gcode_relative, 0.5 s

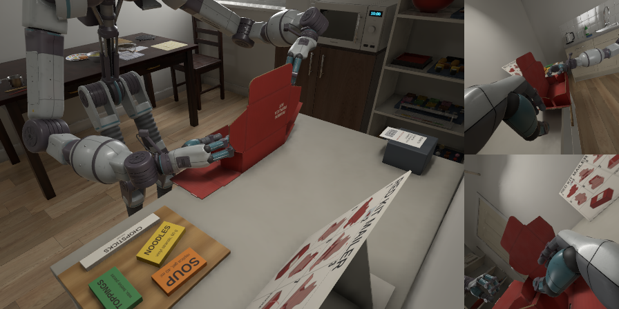R 670 -76 88, 3 100 0, 98 -3 21, 34, tips 21 31 153, 29 85 155, 5 85 154. L 642 306 150, -4 -31 -95, -42 87 -27, 26, tips 21 -35 153, 30 -81 155, 6 -82 155. Base. Camera 1247 -659 565, -57 61 -54, 74 67 -2

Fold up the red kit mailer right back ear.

T1 G91 G1 X0.0 Y0.0 Z0.0 A0.0 B0.0 C0.0 S35.4
T1 M100 (thumb) -1.7 -1.0 -0.1
T2 G91 G1 X25.9 Y12.7 Z-35.5 A-11.3 B-10.2 C-13.2 S26.7
